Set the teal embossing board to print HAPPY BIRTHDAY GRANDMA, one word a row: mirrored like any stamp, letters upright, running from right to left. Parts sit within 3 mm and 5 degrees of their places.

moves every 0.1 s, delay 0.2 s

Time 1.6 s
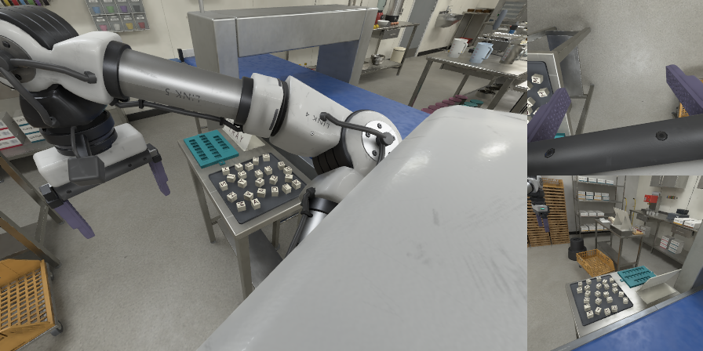C540 R447568307501600499430500428110e531540308 E454541

hold
E510501
E533503
E567507
E599510
E621513
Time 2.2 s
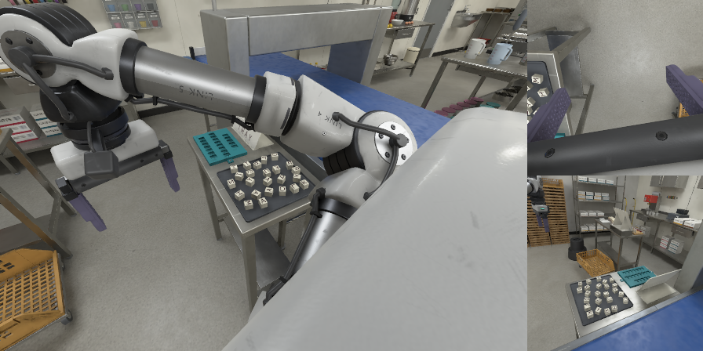C541 R453568311501600499425500434110e537539306 E458541

E627513
E617512
E592510
E557506
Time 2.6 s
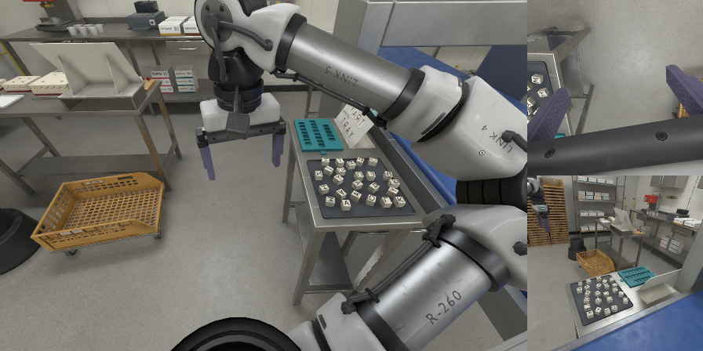C544 R499567324500600499403500477110e571538279 E487544

hold
hold
hold
hold
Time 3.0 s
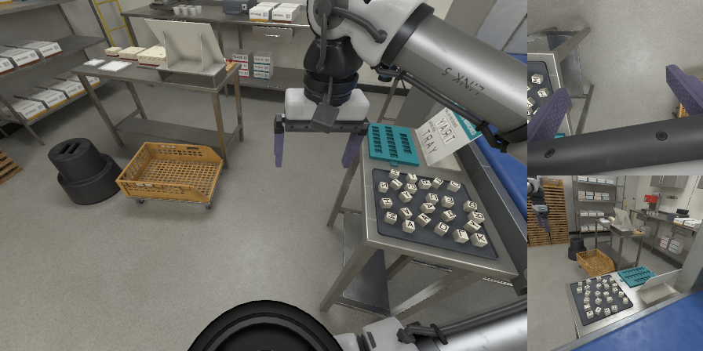C545 R523566321500600499400500502110e581538261 E501546

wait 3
B501501498
B502504496
B504507493
B505509490
B507511486
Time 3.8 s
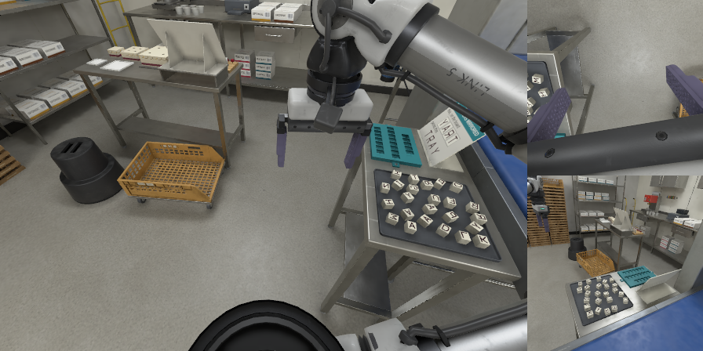C545 R524566321500600499400500503110e582538260 E502546

B509514483
B510517480
B512519478
B513521475
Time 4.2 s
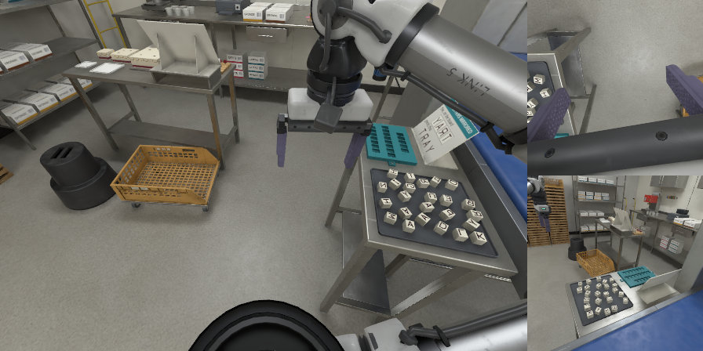C545 R524566321500600499400500503110e582538260 E502546

B515524472
B516526470
B518528467
B519530465
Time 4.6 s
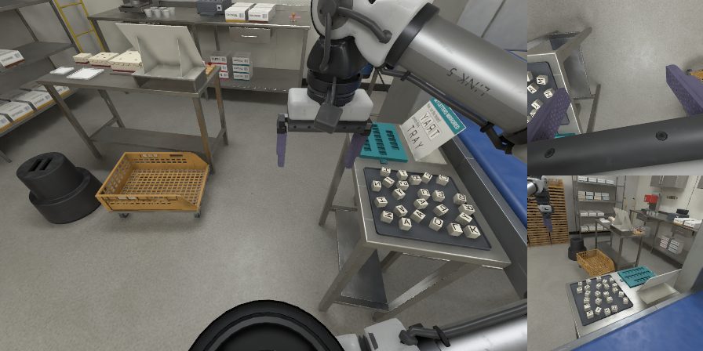C545 R524566321500600499400500503110e582538260 E502546

B520531462
B521533460
B522535458
B524537456
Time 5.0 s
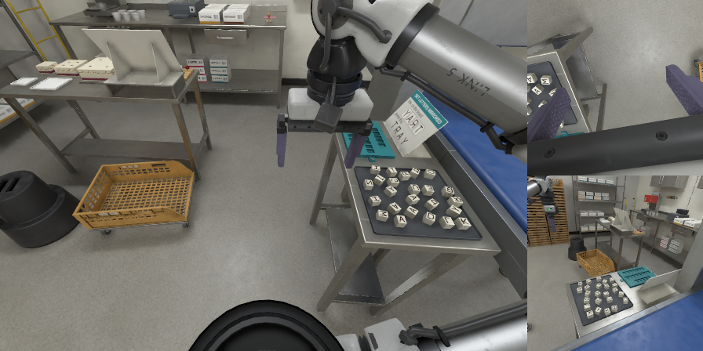C545 R524566321500600499400500503110e582538260 E502546

B525538455
B526539453
B526541452
B527542450
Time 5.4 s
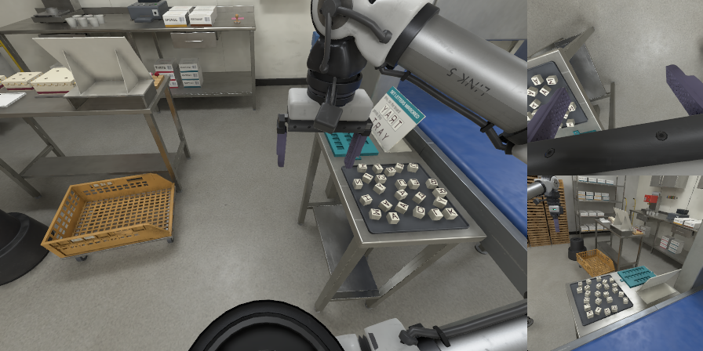C545 R524566321500600499400500503110e582538260 E502546

B528542449
B528543448
B528544448
B529544447
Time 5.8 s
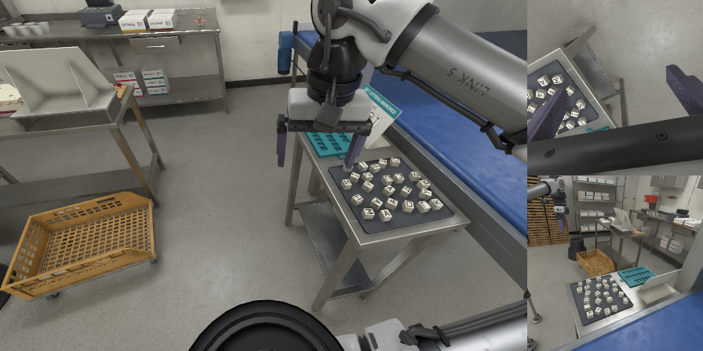C545 R524566321500600499400500503110e581538260 E502546

B530544446
B530545446
B529545446
B529545447
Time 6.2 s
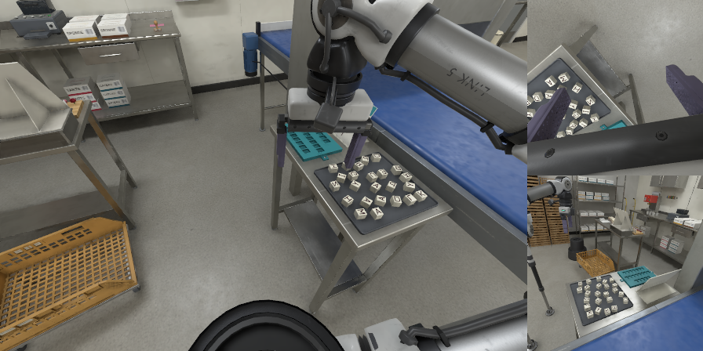C545 R524566321500600499400500503110e582538260 E502546

B529544447
B529544447
B528543448
B528543449
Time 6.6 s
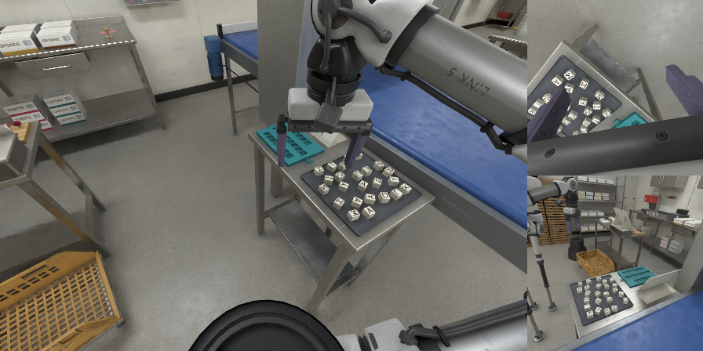C545 R524566321500600499400500503110e582538260 E502546

B527542450
B527541451
B526540452
B525539454
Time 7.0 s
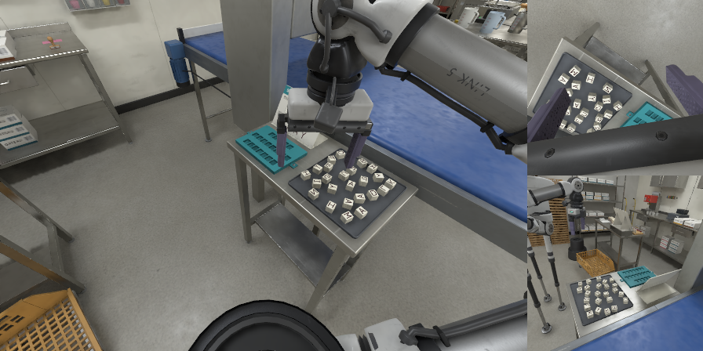C545 R524566321500600499400500503110e582538260 E502546

B524537456
B523536457
B522534459
B521532461
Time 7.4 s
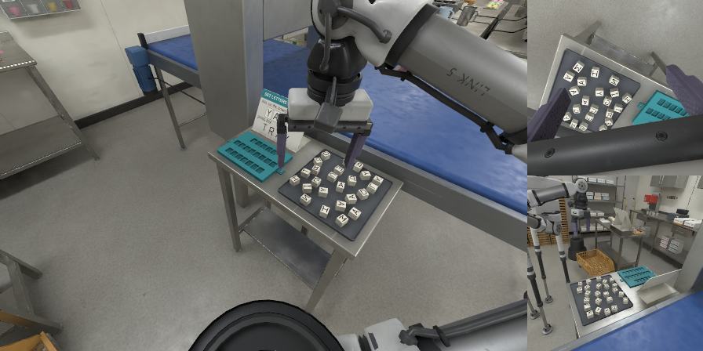C545 R524566321500600499400500503110e582538260 E502546

B519530464
B518529466
B517527469
B515525471
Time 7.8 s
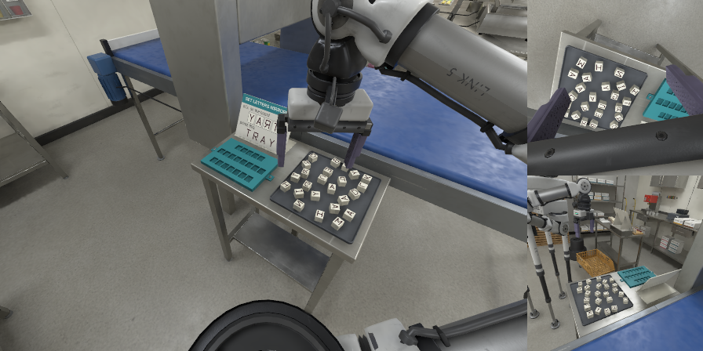C545 R524566321500600499400500503110e582538260 E502546

B514522474
B512520476
B511517479
B509515482
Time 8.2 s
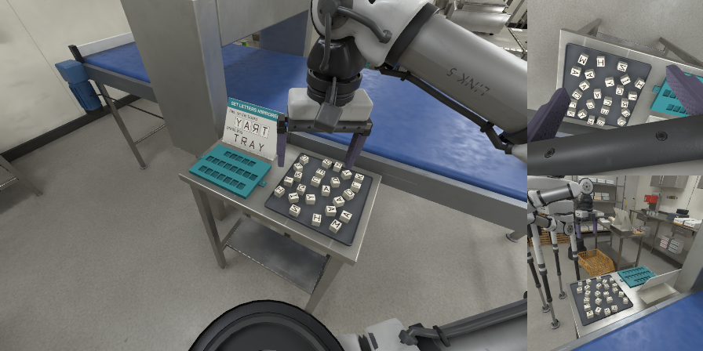C545 R524566321500600499400500503110e582538260 E502546

B508513485
B506510488
B504507492
B503505495
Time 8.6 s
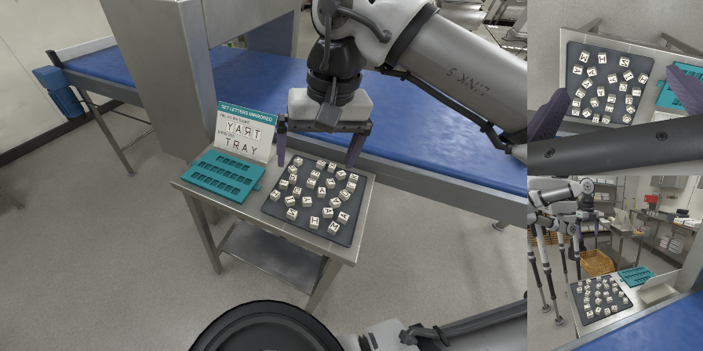C545 R524566321500600499400500503110e582538260 E502546

hold
hold
hold
R499502503500506500460
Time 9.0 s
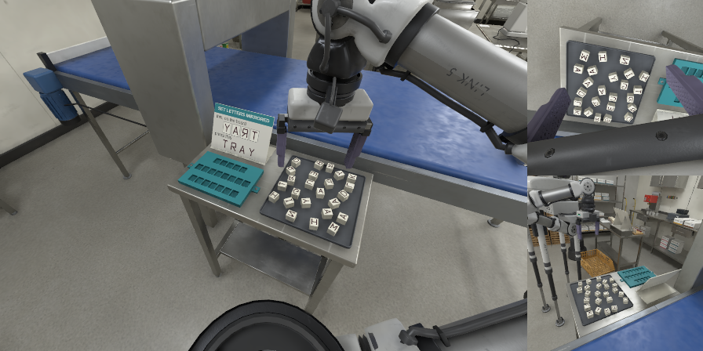C545 R524566321500600499400500503110e582538260 E502546

R497507507500514500460
R495515512500523500460e498498507
R493524517500531500460e499503513
R490534522501539500460e496498513
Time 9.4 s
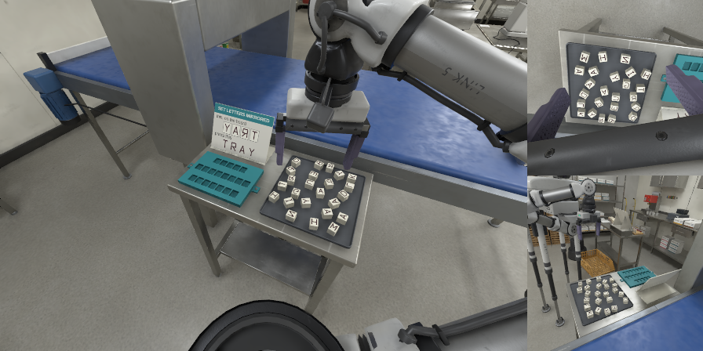C545 R524567322500600499401500513104e581536260 E502546

R489541525501546500460e496503519
R489544526501549500463e499515527
R489546526501550501500e498518529
R488548527501550501500e497519529
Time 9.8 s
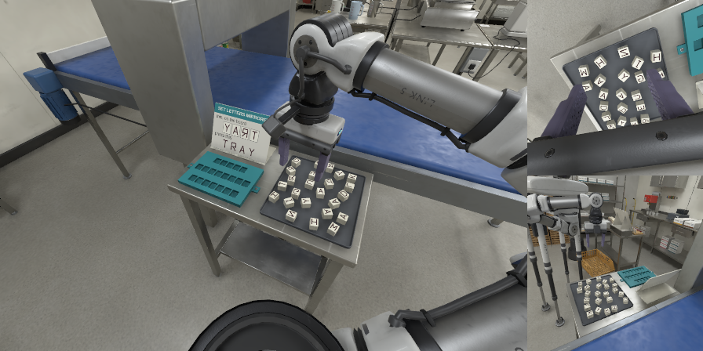C545 R520581331500600499423501564069e580537267 E502546

R488548526501550500500e496520530
R488550526501550500500e493516529
R488550526501548501500
R490546524501543501500
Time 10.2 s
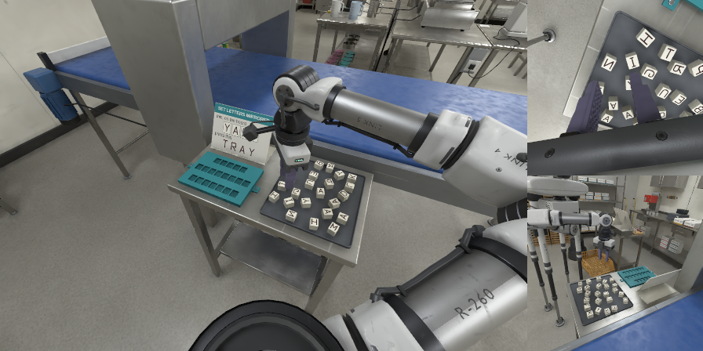C545 R515602343500600499488501599033e579545280 E502546

R492540520501536500500
R494532514501527500500
R496523509501518500500
R498513505501509500500
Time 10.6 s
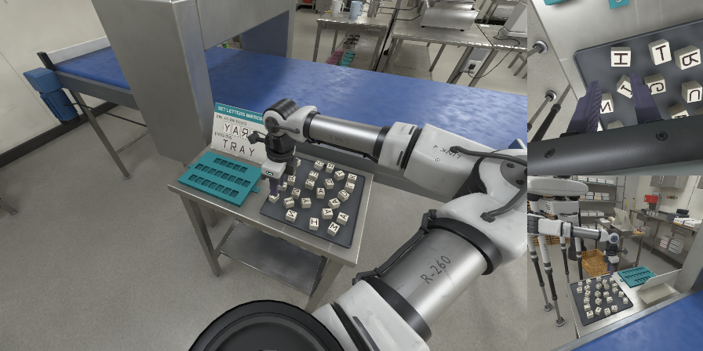C545 R511622352500600499549500587033e574549291 E502546

hold
hold
R500499500500500501500
hold
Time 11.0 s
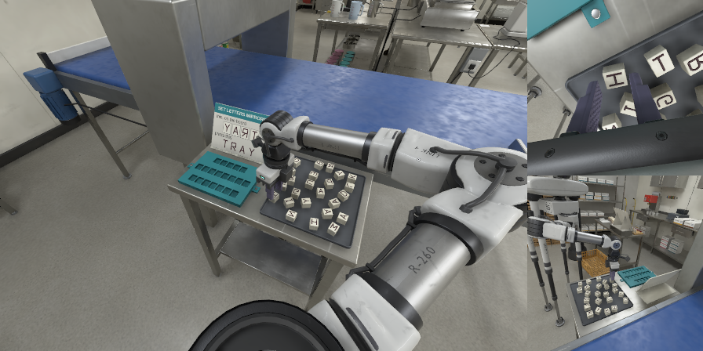C545 R510628355501600500563499577033e573552294 E502546

R500500500500500500500
R500501500
R500505500
R500509501
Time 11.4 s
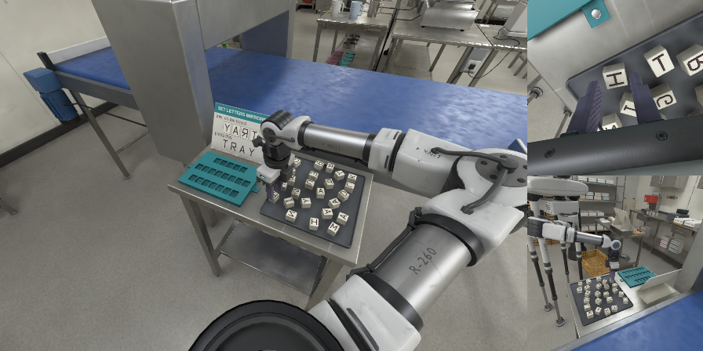C545 R510628355500600500564500577033e573552294 E502546

R500510501
R500509500
R500507500
R500504500
